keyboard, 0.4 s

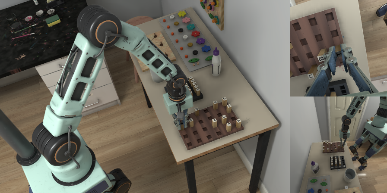R -38 1072 723, 0 100 -1, -95 -1 -30, 13. Base. Camera 1126, -13 76 63, 99 17 0

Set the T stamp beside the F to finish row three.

> d2 r38 w12 x6
